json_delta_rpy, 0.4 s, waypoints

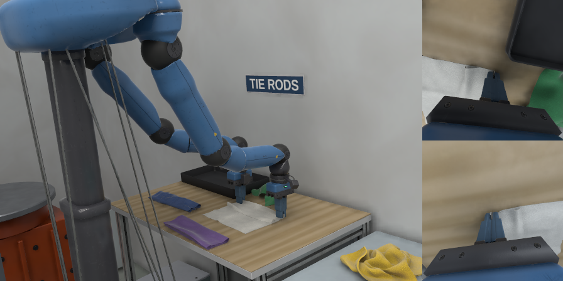R 538 -166 876, -5 0 -100, -100 0 5, 5. L 548 67 875, -5 0 -100, 100 0 -5, 2. Base. Camera -647 -1380 1544, 58 78 -22, 79 -61 -9

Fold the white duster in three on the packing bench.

{"right": {"position": {"x": -1.0, "y": 1.1, "z": -0.6}, "rotation": {"roll": 0.5, "pitch": 0.1, "yaw": -0.1}, "grip": 0.07}, "left": {"position": {"x": -0.4, "y": -0.2, "z": 0.3}, "grip": 0.00}, "base": {"forward": 0.5, "left": 0.0, "turn_left": 0.0}}
